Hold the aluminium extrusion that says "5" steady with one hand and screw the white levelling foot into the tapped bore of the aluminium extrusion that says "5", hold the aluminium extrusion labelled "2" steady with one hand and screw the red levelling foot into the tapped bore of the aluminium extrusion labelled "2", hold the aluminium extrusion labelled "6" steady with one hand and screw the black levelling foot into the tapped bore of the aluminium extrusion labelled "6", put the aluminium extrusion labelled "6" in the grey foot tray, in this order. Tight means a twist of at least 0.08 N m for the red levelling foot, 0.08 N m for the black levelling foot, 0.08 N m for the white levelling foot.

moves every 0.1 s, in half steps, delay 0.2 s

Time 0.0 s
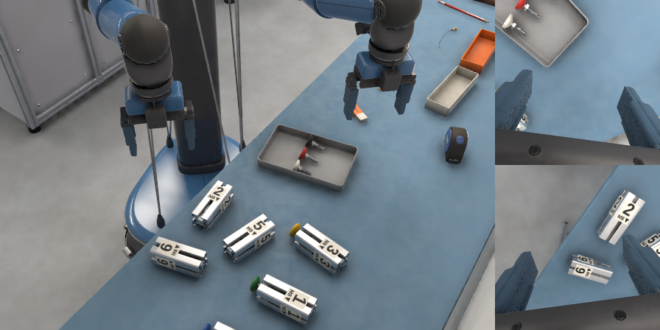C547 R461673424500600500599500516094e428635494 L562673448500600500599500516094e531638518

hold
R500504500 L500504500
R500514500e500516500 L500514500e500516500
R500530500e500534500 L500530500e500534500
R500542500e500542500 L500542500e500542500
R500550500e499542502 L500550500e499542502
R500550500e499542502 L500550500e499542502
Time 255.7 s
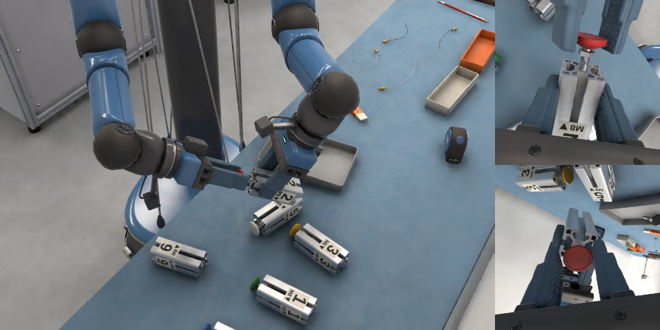C547 R498680411586550514460547579035e426654479 L507687412451587492484500599040e525654495

R500498500407446483500
R500500500442466490500
hold
hold
R501498503500500500500
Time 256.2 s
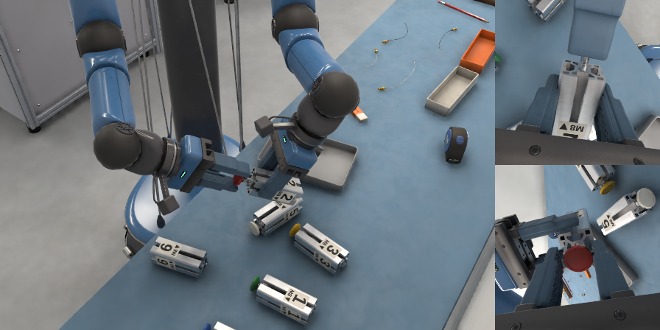C547 R498680411585550514450586496035e426654479 L507687412451587492484500599040e525654495

hold
R499500502500500500491
hold
hold
R500498500
hold
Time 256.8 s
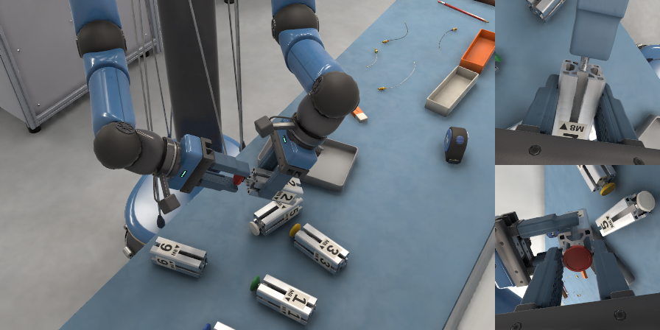C547 R497680411585550514450586495035e426654479 L507687412451587492484500599040e525654495

hold
R500498500506504501500
R500498500542526506500
R500498500581548513500
R500498500597556517500
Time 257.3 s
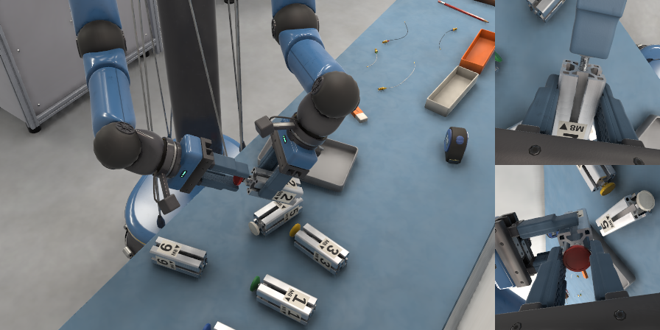C547 R497680411585550515450586497029e426654479 L507687412451587492483500599040e525654495

R500498500600558516500
R502500501600560516500
R501500503600558516500
R499498502600558516500
R500498500600558516500
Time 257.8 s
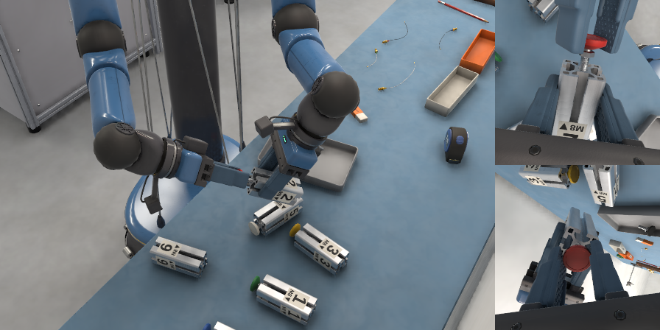C547 R498680411586550514462541583029e426654479 L507687412451587492484500599040e525654494

R500498500600558516500
R500498500599558518500
R500498500599558518500
R502498501600558516500
R502500501600560516500
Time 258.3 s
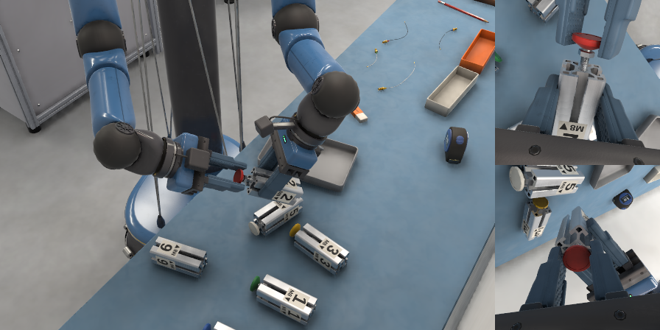C547 R498680411585550514516449585029e426654479 L507687412450586492484500599040e525654495

R500498500600560516500
R499498502602558517500
R499498502600558516500
R502498501600558516500
R502500501600558516500
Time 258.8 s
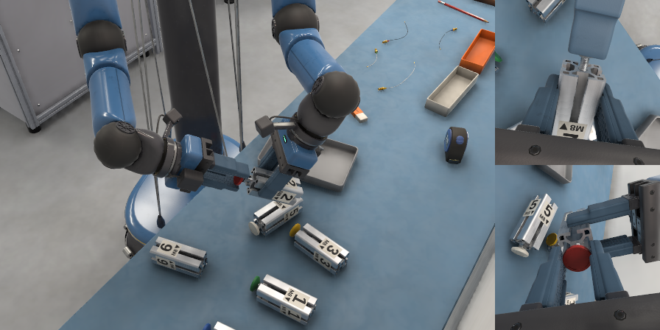C547 R498680411585550514552415491029e426654479 L507687412450586492484500599040e525654495

R500498500600560516500
R499498502600560516500
R499498502600558516500
R502498501600558516500
R502498501600558516500
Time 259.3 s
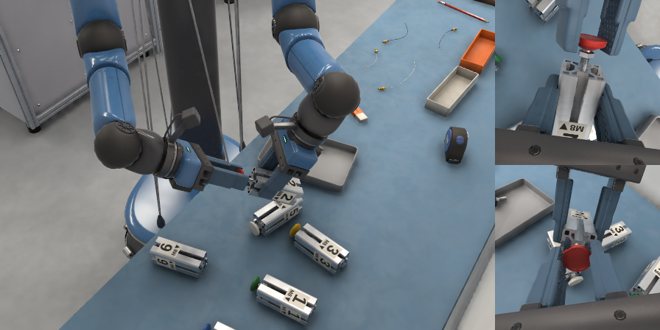C547 R498680411585550514529477407029e426654480 L507687412450586492484500599040e525654495

R502498501600558516500
R500498500600558516500
R500498500594554515500
R499498502558534510500
R499498502519512503500
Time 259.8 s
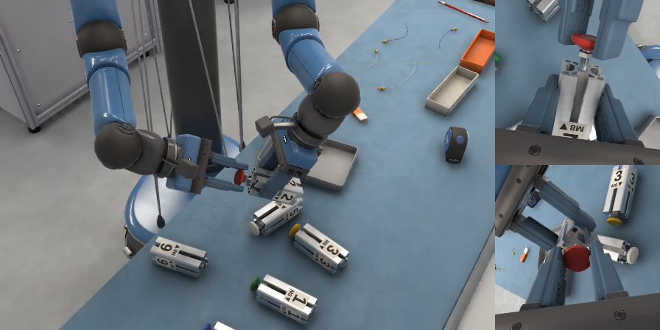C547 R498680411585550514474565429029e426654479 L507687412450586492483500599040e525654495

hold
R502498501500500500500
hold
hold
R500498500500500500506
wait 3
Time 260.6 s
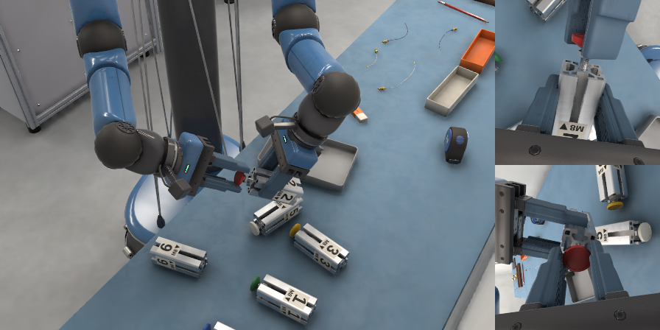C547 R498680411585550514461579453029e426654479 L507687412450586492483500599040e525654495

hold
hold
R499500502492496498500
R499500502457474491500
R499500502420452485500
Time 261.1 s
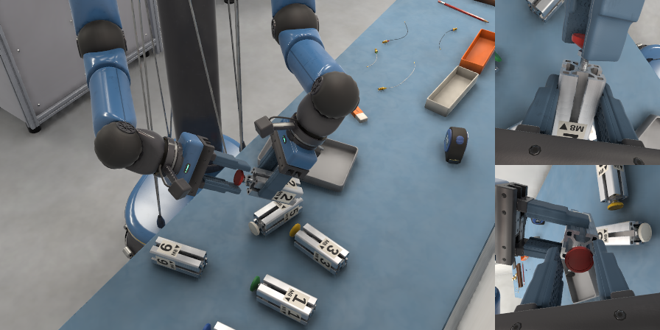C547 R498680411585550514461579453035e426654479 L507688412451587492484500599040e525654495

R500500500405444484500
R500500500400442484500
R499500502398442483500
R499500502400442484500
R499498502400442484500
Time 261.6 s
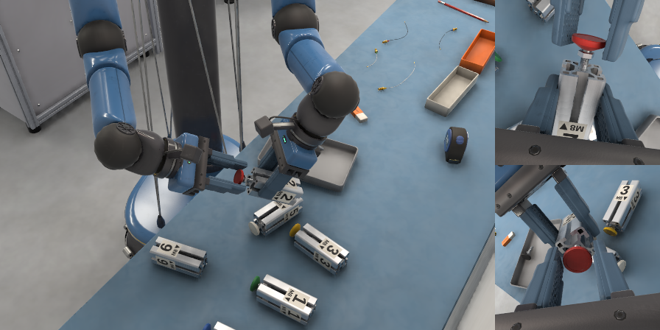C547 R498680411585550514500528404035e426654479 L507687412451587492484500599040e525654495

R500498500400440484500
R500500500400440484500
R500500500401442482500
R499500502401442482500
R499498502400442484500
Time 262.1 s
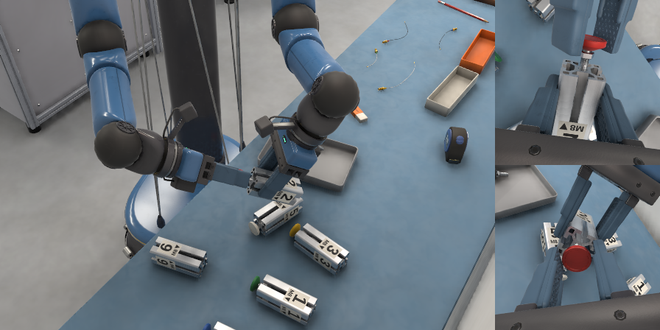C547 R498680411585551514547439436035e426654479 L507687412451587492484500599040e525654495

R499498502398440483500
R500500500400440484500
R500500500400442484500
R500498500400442484500
R499498502401442482500
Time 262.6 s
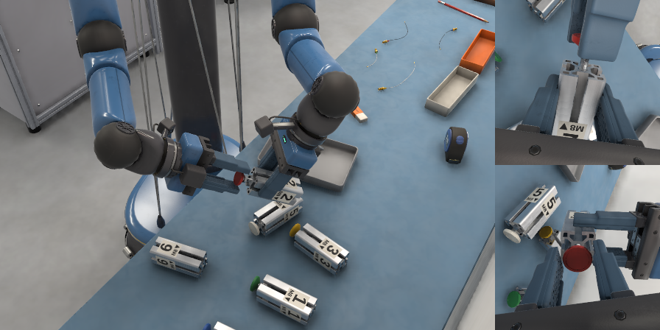C547 R498680411585550514541419541035e426654479 L507687412451587492484500599040e525654495

R499498502401442482500
R499500502400442484500
R500500500398442483500
R500500500398440483500
R500500500400442484500
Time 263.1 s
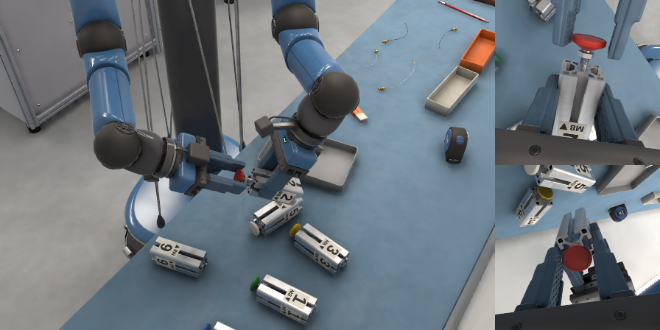C547 R498680411586550514495481598035e426654480 L507687412451587492484500599040e525654495

R500498500400442484500
R499500502400442484500
R499500502400442484500
R499500502406446485500
R499498502442466490500
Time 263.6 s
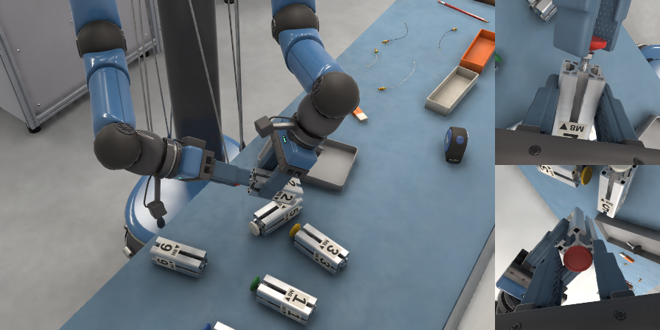C547 R498680411585550514451568555035e426654479 L507687412451587492484500599040e525654495

R500498500480488496500
hold
hold
R499500502502500501492
hold
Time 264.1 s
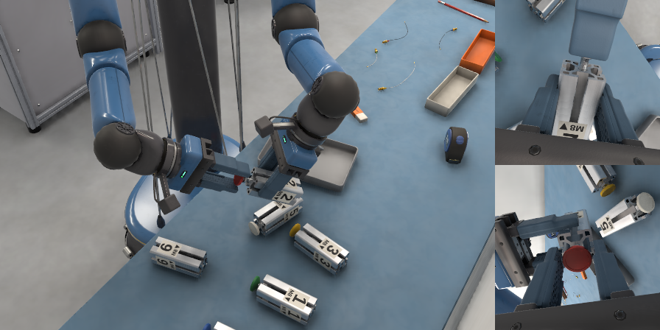C547 R498680411585550514450587494035e426654479 L507687412451587492484500599040e525654495

hold
hold
R500500500506504501500
R500500500542526506500
R499498502581548513500
R499498502597556517500
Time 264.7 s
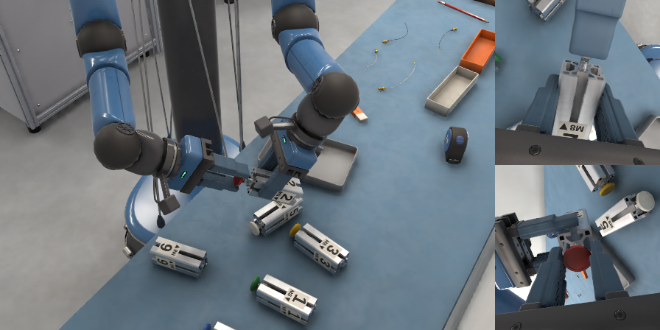C547 R498680411585550514450586497029e426654479 L507688412451587492484500599040e525654495

R500498500599558518500
R500500500600558516500
R502500501600558516500
R500500500600558516500
R499498502599558518500
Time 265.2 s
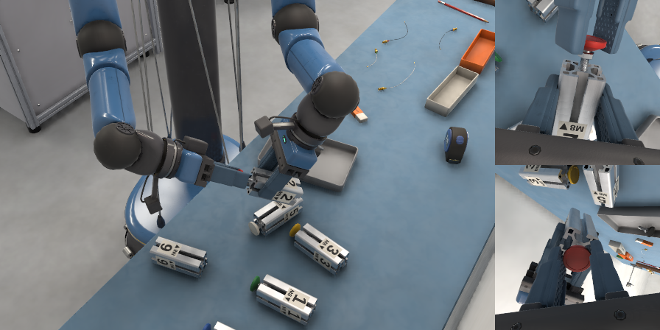C547 R498680411586550514462541583029e426654479 L507687412451587492484500599040e525654494

R499498502599558518500
R500500500600558516500
R500500500602560517500
R500498500601560519500
R500498500599558518500
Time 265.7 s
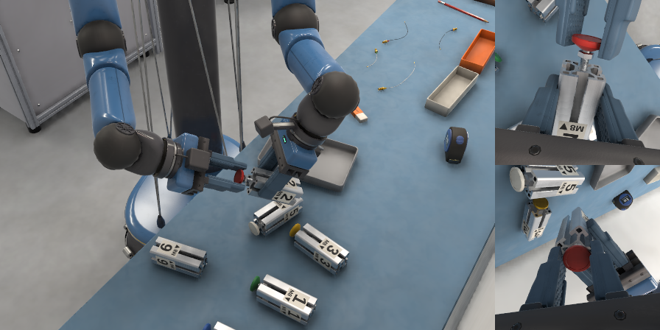C547 R498680411586550514515449585029e426654479 L507687412451587492484500599040e525654495

R502500501600558516500
R500500500600560516500
R499500502600560516500
R499498502600558516500
R500498500600558516500
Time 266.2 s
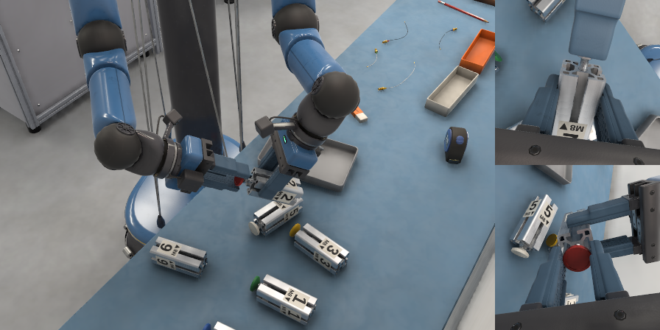C547 R498680411586550514551415490029e426654479 L507687412451587492483500599040e525654495

R500498500599558518500
R500500500599558518500
R500500500600558516500
R500500500602560517500
R499498502602560517500
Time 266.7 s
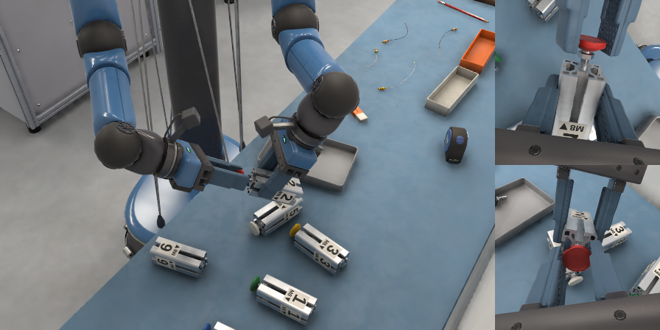C547 R498680411585550514529476407029e426654479 L507687412451587492483500599040e525654495

R499498502600558516500
R502498501600558516500
R500500500593554517500
R500500500556534509500
R499500502519512503500
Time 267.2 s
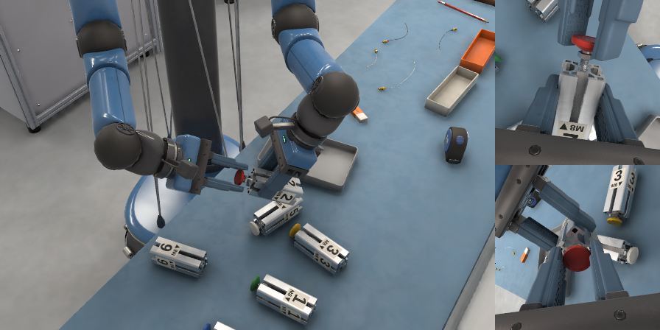C547 R498680411585550514474565429029e426654479 L507687412451587492483500599040e525654494

hold
hold
R500498500500500500506
hold
hold
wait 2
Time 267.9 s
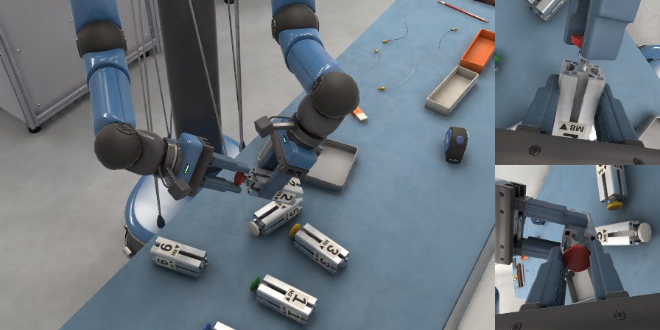C547 R498680411585550514462579453029e426654479 L507687412451587492483500599040e525654495

hold
R501500503494496499500
R501500503456474493500
R499500502419452487500
R500498500405444484500
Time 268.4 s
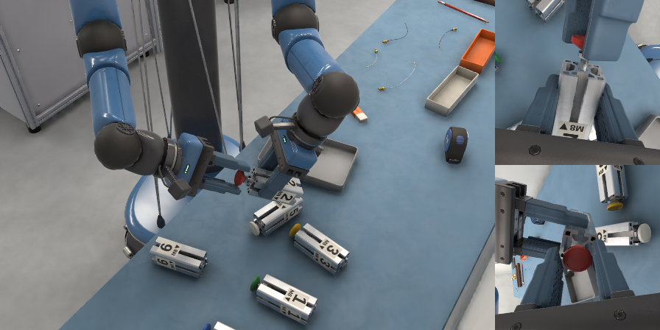C547 R498680411585550514462579452035e426654479 L507687412451587492484500599040e525654495

R500498500401442482500
R499500502398442483500
R499500502400442484500
R499498502400442484500
R500498500399442481500
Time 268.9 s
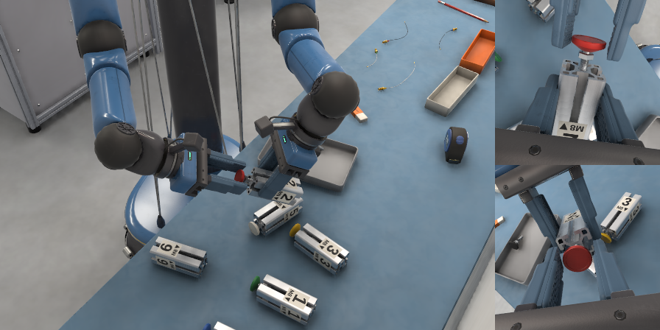C547 R498680411585550514511509401035e426654480 L507687412451587492484500599040e525654495

R500500500401442482500
R500498500400442484500
R499498502400442484500
R501500503400442484500
R501500503400442484500
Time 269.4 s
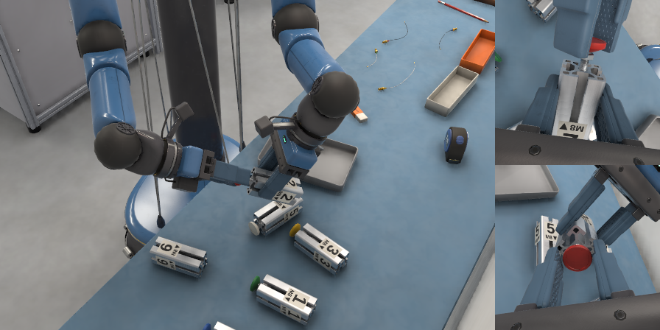C547 R498680411586550514548432445035e426654480 L507687412451587492484500599040e525654495

R500498500400440484500
R500498500400440484500
R499498502398442483500
R499500502398442483500
R499500502400442484500
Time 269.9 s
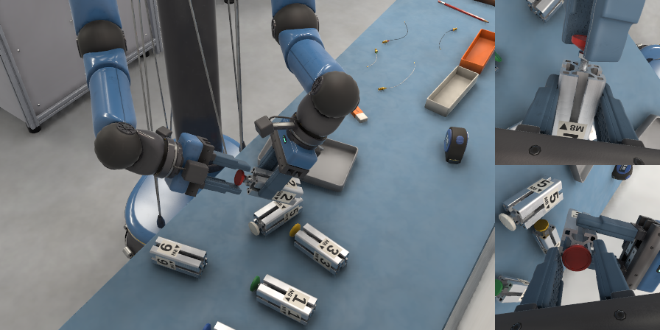C547 R498680411585550514533427559035e426654479 L507687412451587492484500599040e525654495

R500498500400442484500
R500498500401442482500
R499500502401442482500
R499500502400442484500
R499500502398442483500
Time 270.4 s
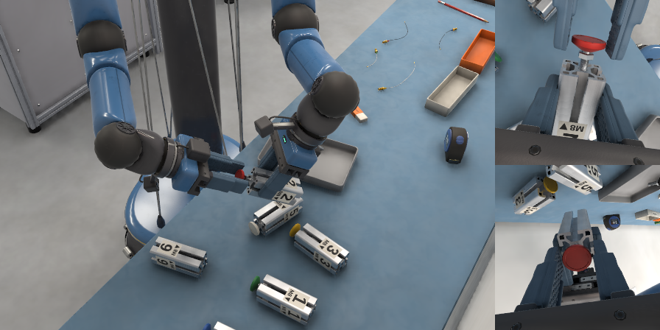C547 R498680411585550514484500599035e426654480 L507687412451587492484500599040e525654495

R500498500398442483500
R500498500400442484500
R502498501406446485500
R501500503442466490500
R499500502
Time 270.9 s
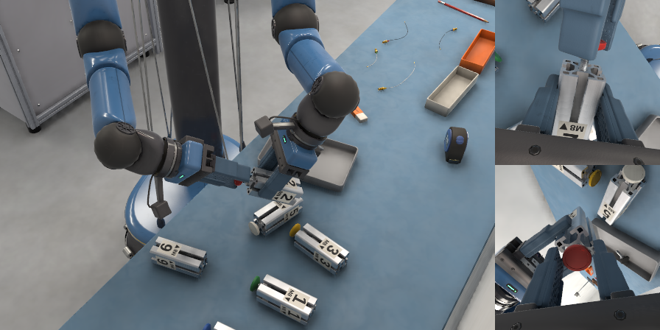C547 R498680411586550514449578535035e426654480 L507687412451587492484500599040e525654495

hold
R500498500500500500500
hold
R499500502500500500492
R499500502
hold
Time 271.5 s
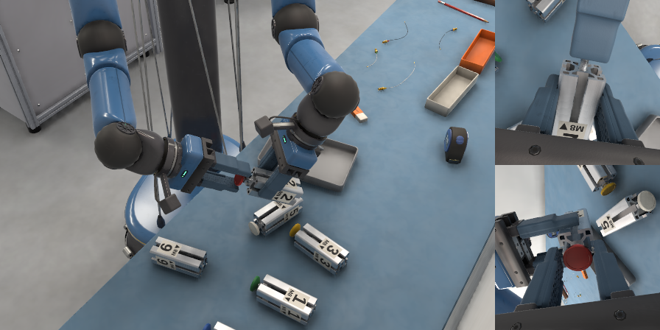C547 R498680411585550514450587495035e426654480 L507687412451587492484500599040e525654495

hold
R500498500506504501500
R500498500542524506500
R500498500581548513500
R499500502597558517500
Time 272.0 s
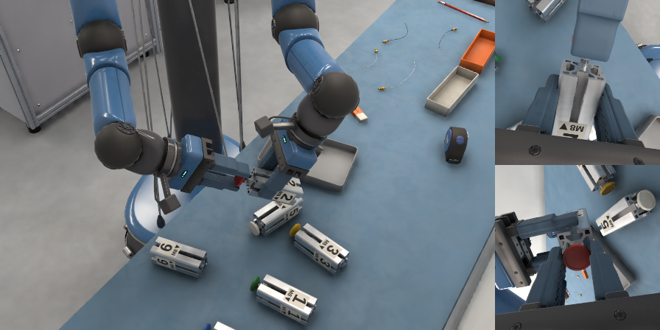C547 R498680411585550514450586497029e426654480 L507687412451587492484500599040e525654495

R499500502599558518500
R499500502600558516500
R500500500600558516500
R500500500600558516500
R499498502602558517500
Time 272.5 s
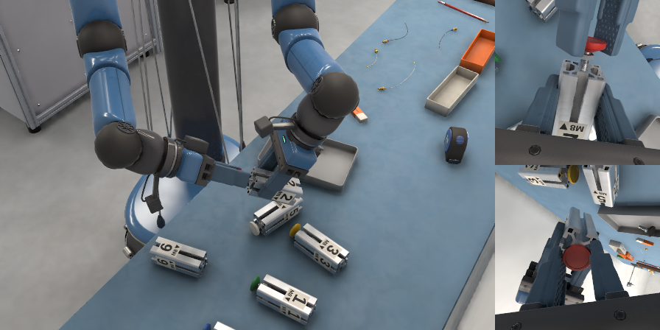C547 R498680411586550514459549577029e426654480 L507688412451587492484500599040e525654495

R499498502602558517500
R499500502599558518500
R501500503599556518500
R501500503600558516500
R501498503602558517500
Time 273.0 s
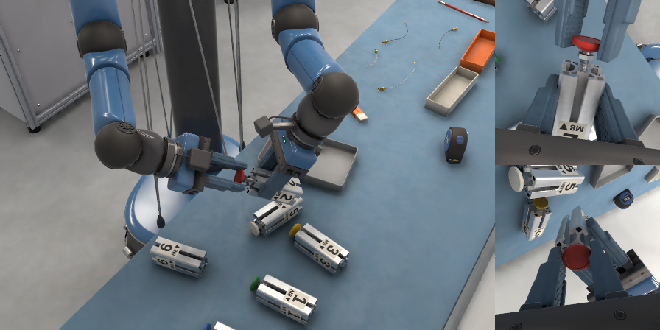C547 R498680411586550513516449585029e426654480 L506688413451587492484500599040e525654495

R501498503602558517500
R501498503600558516500
R500500504600558516500
R500498504600558516500
R501498503600558516500
